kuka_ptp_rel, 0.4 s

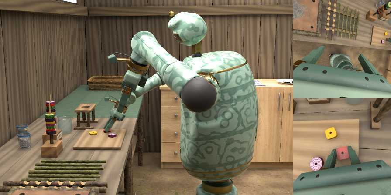R joints 85 77 -100 103 -123 39 11, 540 -401 34, 55 17 -82, 29 -96 0, 37. L joints -9 96 59 139 -99 105 22, 350 285 327, 37 -23 -90, -8 -97 21, 110. Torso joints 271. Base. Camera 180 1533 586, 7 -98 -19, -100 -7 -1

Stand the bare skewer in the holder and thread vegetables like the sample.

R: PTP_REL {A1 0.47, A2 0.42, A3 0.30, A4 0.59, A5 0.18, A6 0.88, A7 -0.49}
R: GRIP(32.6)
L: PTP_REL {A1 0.03, A2 -0.04, A3 0.02, A4 0.03, A5 -0.01, A6 0.05, A7 -0.01}
